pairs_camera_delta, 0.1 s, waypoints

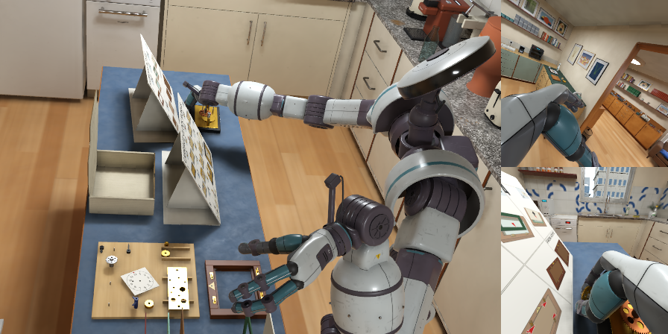R -280 -249 2621, -59 55 59, 19 -62 76, 9, tips 23 37 152, 24 78 153, 9 55 78. L -12 186 1095, -95 22 20, 7 -48 87, 119, tips 21 14 152, 30 -130 154, 6 -130 154. Base. Camera 1396, 15 -80 -58

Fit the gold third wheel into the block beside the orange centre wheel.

R: position x=+2 y=-4 z=+3 rotation rx=+0.1 ry=+0.3 rz=-0.3 grip=+2 thumb thumb_x=+0 thumb_y=-1 thumb_z=+0 index index_x=+0 index_y=+2 index_z=+0 middle middle_x=+0 middle_y=-1 middle_z=+1 | L: position x=+1 y=-1 z=-1 rotation rx=-0.1 ry=-0.2 rz=+0.0 | base forward=+0 left=+0 turn_left=+0.0
